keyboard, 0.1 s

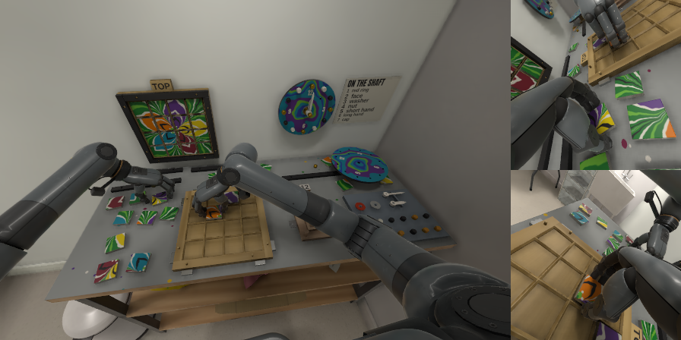R -137 516 353, -1 100 0, -99 -1 -14, 44, tips 17 13 124, 26 74 125, 6 74 125, -14 43 57. L -341 532 421, 0 100 0, -92 0 -39, 59, tips 17 -9 124, 27 -85 125, 6 -84 124, -13 -40 67. Base. Camera 548, 0 69 72, 100 0 0

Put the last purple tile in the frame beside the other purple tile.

R> x1 thumb 0 -4 0 index 0 3 0 middle 0 3 0 L> x8 thumb 0 0 1
